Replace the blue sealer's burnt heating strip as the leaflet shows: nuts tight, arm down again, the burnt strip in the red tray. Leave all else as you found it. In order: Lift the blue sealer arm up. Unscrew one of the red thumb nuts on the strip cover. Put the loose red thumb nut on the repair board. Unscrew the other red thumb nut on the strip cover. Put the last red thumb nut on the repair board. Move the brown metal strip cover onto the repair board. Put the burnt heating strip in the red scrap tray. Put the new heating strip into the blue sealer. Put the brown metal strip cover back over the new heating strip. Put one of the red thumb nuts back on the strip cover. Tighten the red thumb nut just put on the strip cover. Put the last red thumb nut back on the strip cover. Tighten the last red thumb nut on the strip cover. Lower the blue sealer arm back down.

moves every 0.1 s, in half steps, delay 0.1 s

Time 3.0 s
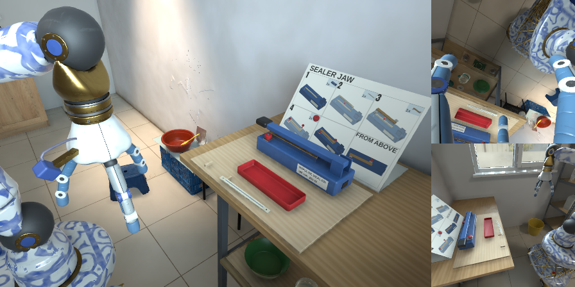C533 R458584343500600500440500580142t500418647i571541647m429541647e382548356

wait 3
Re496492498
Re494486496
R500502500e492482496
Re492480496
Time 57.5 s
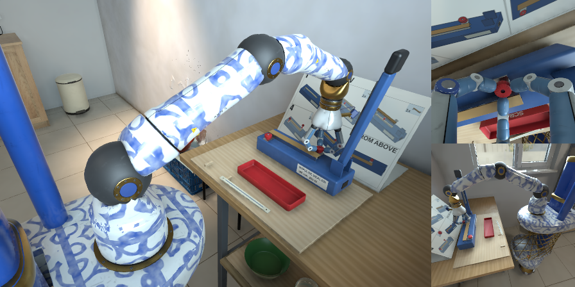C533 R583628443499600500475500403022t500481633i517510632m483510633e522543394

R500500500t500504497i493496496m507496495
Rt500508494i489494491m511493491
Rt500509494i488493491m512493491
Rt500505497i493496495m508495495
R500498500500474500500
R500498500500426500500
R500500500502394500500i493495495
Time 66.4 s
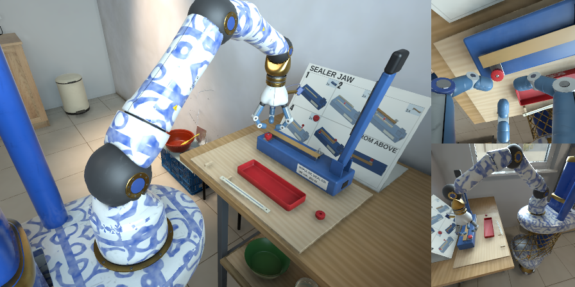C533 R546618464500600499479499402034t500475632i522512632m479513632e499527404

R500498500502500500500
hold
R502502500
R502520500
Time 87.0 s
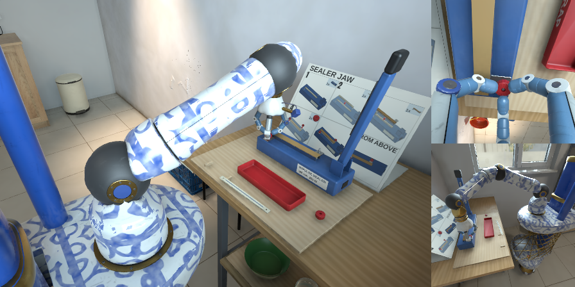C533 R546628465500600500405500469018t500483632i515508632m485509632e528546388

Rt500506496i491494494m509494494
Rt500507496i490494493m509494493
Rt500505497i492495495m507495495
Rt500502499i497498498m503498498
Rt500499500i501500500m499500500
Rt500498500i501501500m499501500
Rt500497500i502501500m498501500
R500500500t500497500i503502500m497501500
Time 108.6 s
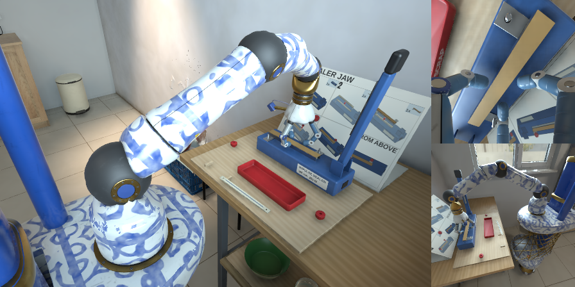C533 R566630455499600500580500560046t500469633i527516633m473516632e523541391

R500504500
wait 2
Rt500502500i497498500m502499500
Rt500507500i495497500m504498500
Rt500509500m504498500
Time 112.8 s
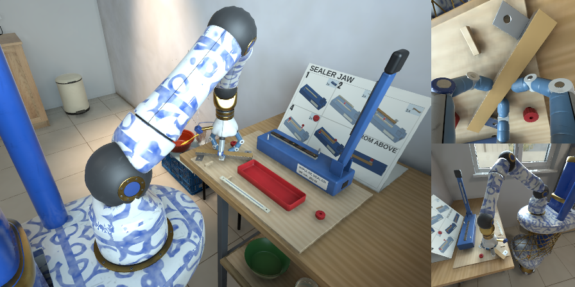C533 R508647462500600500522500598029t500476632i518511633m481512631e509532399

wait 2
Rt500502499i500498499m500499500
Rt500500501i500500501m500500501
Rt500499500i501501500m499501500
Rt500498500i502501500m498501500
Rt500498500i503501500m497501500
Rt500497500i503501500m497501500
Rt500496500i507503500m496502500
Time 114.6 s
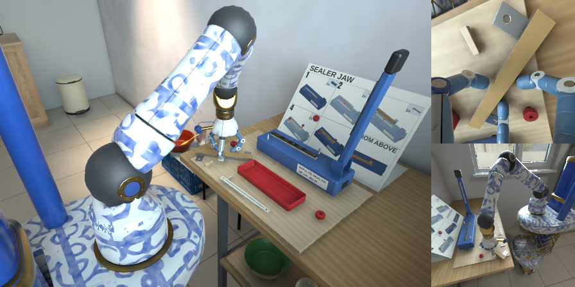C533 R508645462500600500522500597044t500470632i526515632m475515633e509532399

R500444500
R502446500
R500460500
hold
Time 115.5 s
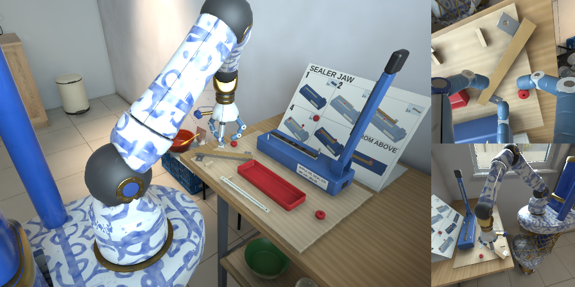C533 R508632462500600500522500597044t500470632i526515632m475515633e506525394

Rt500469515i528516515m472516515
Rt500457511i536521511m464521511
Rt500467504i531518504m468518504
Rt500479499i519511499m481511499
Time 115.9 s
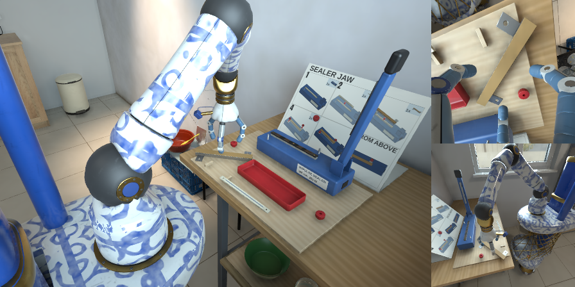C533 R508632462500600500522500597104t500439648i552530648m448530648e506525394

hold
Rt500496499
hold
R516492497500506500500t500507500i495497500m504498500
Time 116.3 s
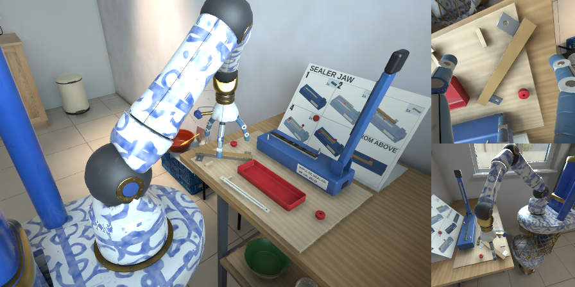C533 R508632462500600500522500597142t500418647i571541647m429541647e506525394

R542480493500516500500t500512500i490494500m509495500
R568468490500524500500t500511500i490495500m509495500
R583460489500530500500t500508499i491495499m509495499
R593458488500534500500t500506499i491495499m509495499
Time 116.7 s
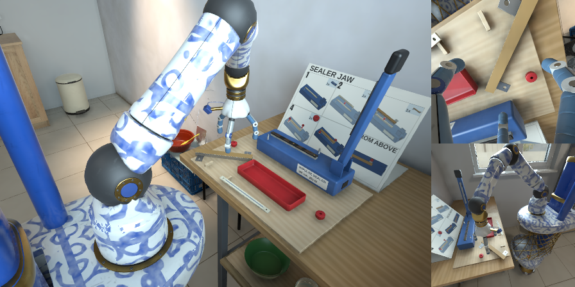C533 R519627461500600500535500594124t500430647i561535647m439535647e508524392

R597462488500536500500t500505500i491494500m509495500
R597472488500536500500t500506500i490494500m510494500e527516488
R599480488500534498500t500507500i489494500m510494500e530524492
R603488488500534498500t500508500i490494500m510494500
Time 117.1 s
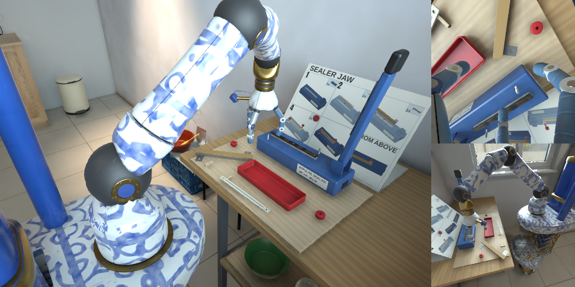C533 R540620458499600500559500581101t500438647i549528647m451529647e512526388

R602494490500534498500t500508500i489494500m510494500
R594498490500532498500t500508500i490494500m510494500
R576500491500524498500t500508500i490494500m510494500
R550498495500516498500t500508500i490494500m510494500
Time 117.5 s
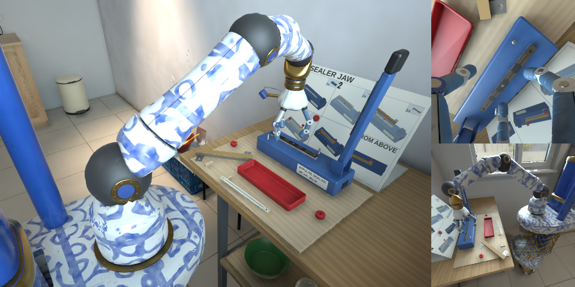C533 R561619455499600500577500564075t500448647i536521647m463522647e518533389

R522500499t500511500i490494500m511494500
Rt500512500i490494500m511494500
R498500500500500500500t500512500i496498500m505497500
Rt500512500i496498500m505497500
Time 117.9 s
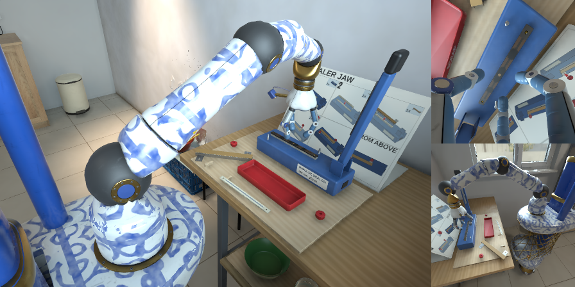C533 R565619455500600500580500560047t500462647i525514647m475515647e520537390

Rt500506500i499499500m502499500
Rt500510496i483490493m517490493
Rt500503500i499499500m501499500
R500510500t500506499i494497498m506496498
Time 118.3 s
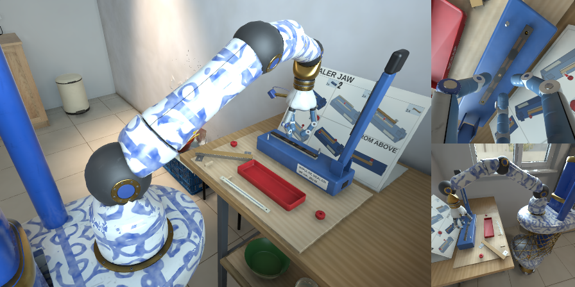C533 R565619455500600500580500560025t500474645i516509644m485509644e520537390

R500530500t500517494i484491490m516491490
R500538500t500500501i505503502m495503502
R500532500
R500526500
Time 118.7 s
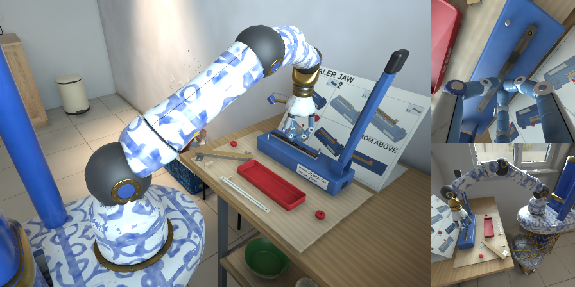C533 R565625455500600500580500560015t500481644i512507643m488507643e521539391

R500522500
R500516500
hold
hold
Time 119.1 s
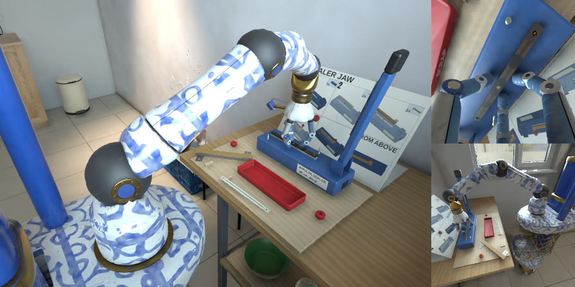C533 R565629455500600500580500560033t500475647i521512647m479512647e522540391

Rt500503500i497498500m503498500
Rt500509500i492496500m505497500
Rt500510500i495497500
Rt500505500i495497500m505497500
Rt500500499i496497500m505497500
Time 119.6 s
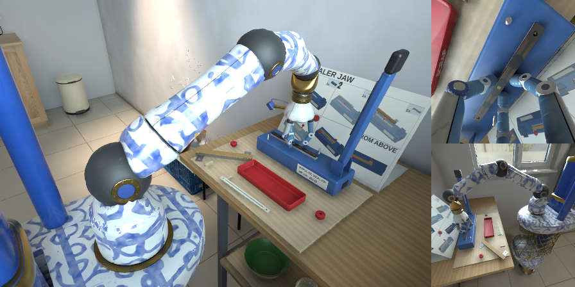C533 R565629455500600500580500560022t500481647i516510647m483510647e522540391

Rt500504498i496497498m503498498
Rt500507497i495497497m504497497
hold
Rt500506498i497497498
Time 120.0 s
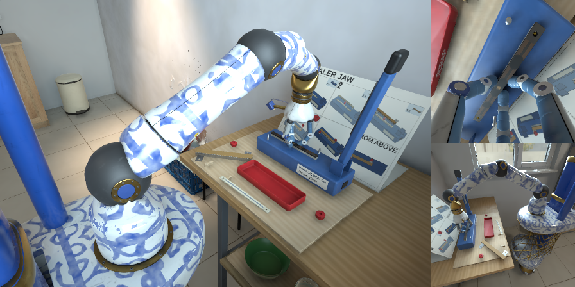C533 R565629455500600500580500560017t500482647i513509646m486509646e522540391

Ri498496499
R500498500i499496499m501497499
R500494500t500506498i497497498m503497498
R500488500
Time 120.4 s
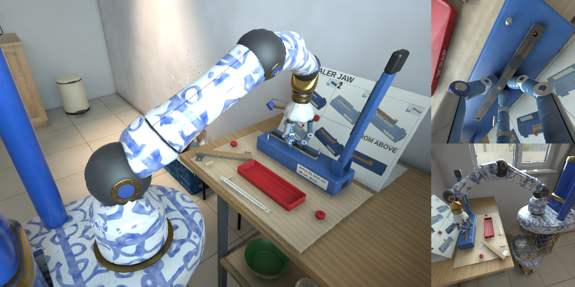C533 R565629455500600500580500560016t500482647i513508646m487509646e522540391

R500482500
R500480500
R500480500
R500480500
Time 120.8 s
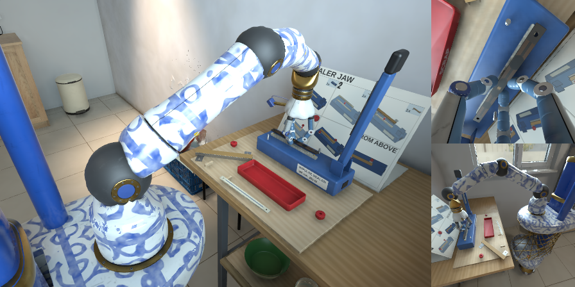C533 R565625455500600500580500560016t500483647i512509645m487509645e521539391

R500486500
hold
hold
hold
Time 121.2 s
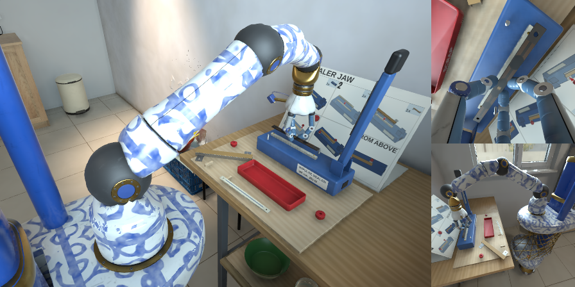C533 R565623455500600500580500560016t500483647i512509645m487509645e521538391

R487486489
R470474476500502500500
R451482459
R439502448e477442453
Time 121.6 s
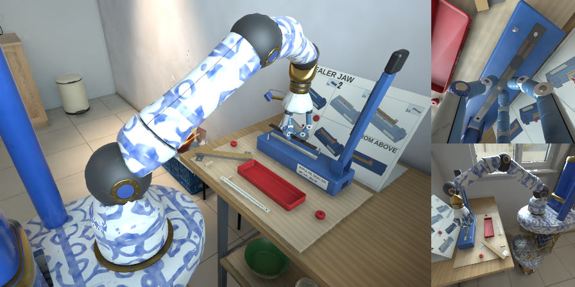C533 R561619452500600500580500560016t500483647i512509645m487509645e519533388

R432518442500502500500e477448453
R434528440
R438534440498502502500
R442534443i498496499m502497499
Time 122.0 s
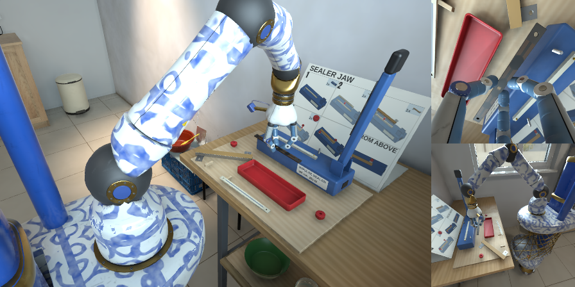C533 R547624439501600500581499559015t500483647i512509645m487509645e513521378

R453530453
R464522466500502502500
R481512481
hold
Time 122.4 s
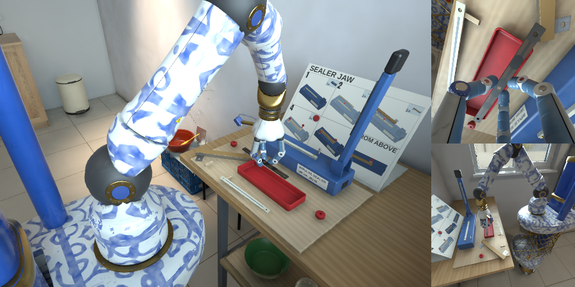C533 R537630430500600500582500558016t500483647i512509646m487509645e509516374

hold
hold
R513510481500498500500
R526520462500496500500
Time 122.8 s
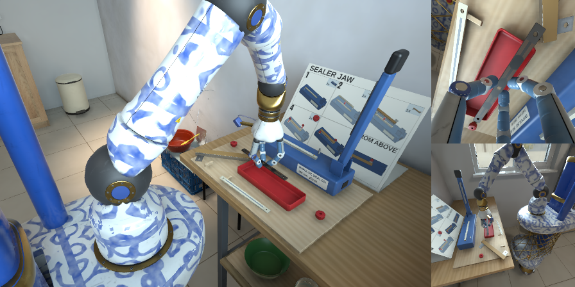C533 R538631430500600500581500558016t500483647i512509646m487509645e509516374

R528526460
R520528471500498500500
R511530485
R504530494
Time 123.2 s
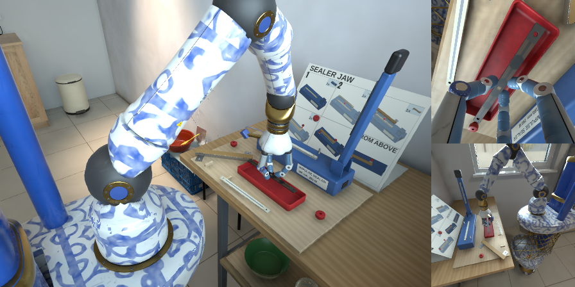C533 R543637422500600500580500560016t500483647i512509646m487509645e512518371

R500530498
R498526500
R498516500
R500506500
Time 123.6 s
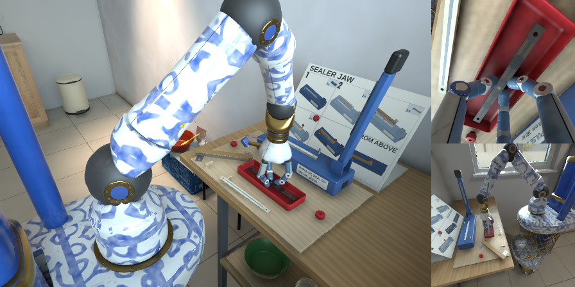C533 R543643422500600500580500560016t500483647i512509646m487509645e515521373

hold
hold
Rt500505498i498497498m502497499
Rt500501499i501499499m499499500
Rt500498500i505501501m496501501
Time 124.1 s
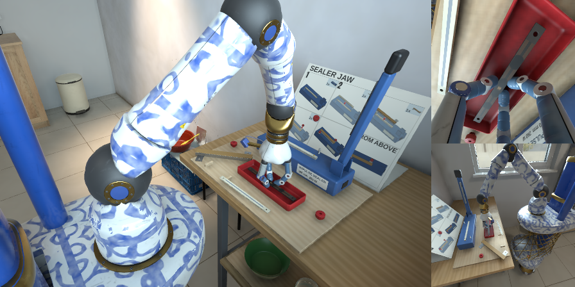C533 R543643422500600500580500560016t500483647i512509646m487509645e515521373

Rt500497500i505501501m495501501
R500500500t500497500i505501501m495501501
Rt500497501i504500501
R500494500i504500501m497500501
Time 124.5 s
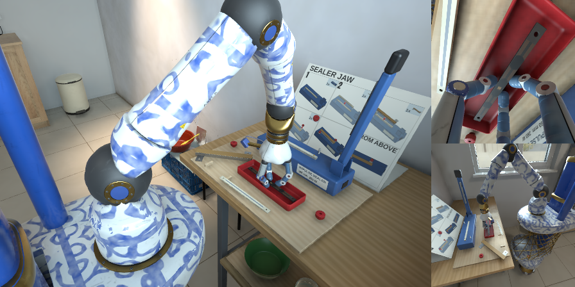C533 R543643422500600500580500560022t500481646i516510646m484510646e515521373

R500482500
R500460502i500501500m499500500
R498438502i499500500m501500500e479472477
R484436497e470468476
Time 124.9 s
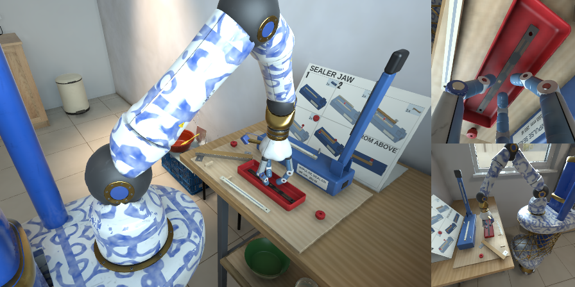C533 R543639422500600500580500560027t500479647i519510647m481510647e513519372

R463454490
R453484483
R458514476
R473524478
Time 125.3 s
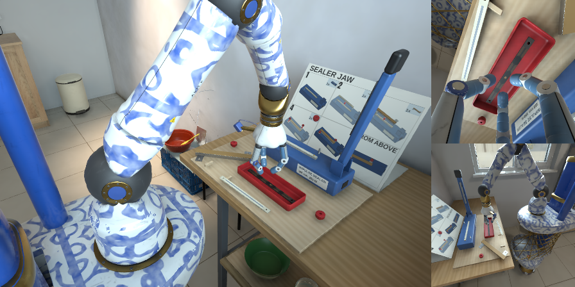C533 R536629420500600500580500560026t500479647i518510647m482510647e506512368

R487514489
hold
hold
hold
Rt500498501i502502501m498502501
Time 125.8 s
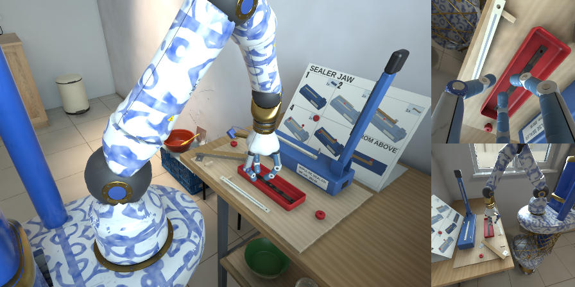C533 R532632417500600500580500560026t500479647i518510647m482510647e505511368

Rt500483504i515509504m485509504
Rt500461505i534520505m466520505
Rt500450500i545526500m455526500
Rt500461495i538522495m462522495
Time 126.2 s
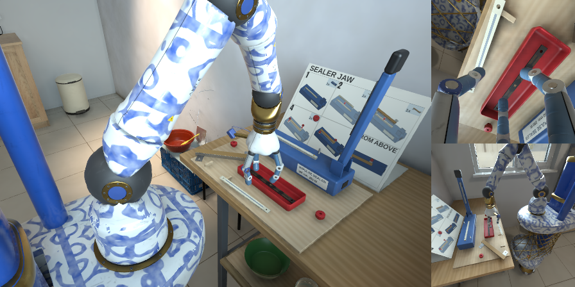C533 R532632417500600500580500560080t500450653i541524653m459524653e505511368

Rt500476494
hold
hold
Rt500499499
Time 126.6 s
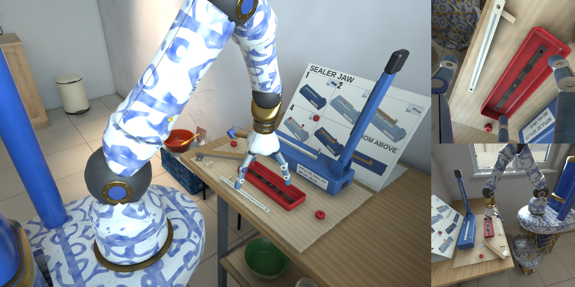C533 R532632417500600500580500560142t500418647i571541647m430541647e505511368

hold
R490500499500498500500t500507500i495497500m505497500
R472502498500496500500t500513500i490494500m509494500
R454504497500494500500t500512500i491495500m510494500
